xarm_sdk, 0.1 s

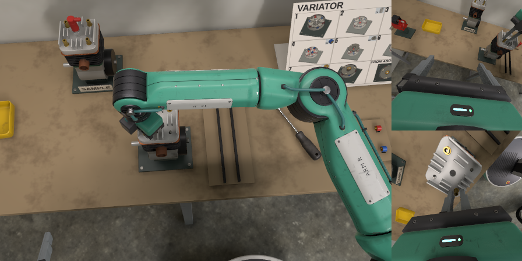R 663 10 250, 0 0 -100, -97 -25 0, 17. L 545 352 363, 72 -29 -64, -38 -93 -1, 110. Base. Camera 305 87 1113, 31 -20 -93, -55 -83 -1
right.set_servo_cartesian([662.9, 9.7, 250.0, -179.7, 0.2, -75.5])
right.set_gripper_position(132)
left.set_servo_cartesian([545.4, 351.8, 362.7, -179.3, -50.6, -22.7])
left.set_gripper_position(850)
base.move(0.0, 0.0, 0.0)

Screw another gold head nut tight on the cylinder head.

right.set_servo_cartesian([663.6, 10.0, 250.0, -179.8, 0.2, -45.0])
left.set_servo_cartesian([546.0, 351.6, 362.5, -179.3, -50.6, -22.7])
